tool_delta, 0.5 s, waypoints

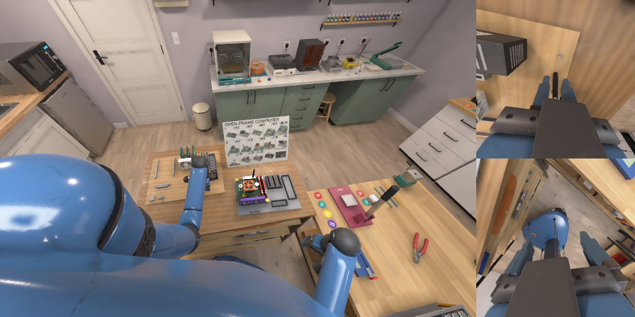R 317 748 96, 0 100 0, 82 0 -58, 94. L -178 823 436, 0 100 0, 18 0 -98, 25. Base. Head 20 52. Camera 1734, 0 79 61, 100 0 0

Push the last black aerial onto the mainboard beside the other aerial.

R500500501 L500500500500500500475 B500500500 E499500
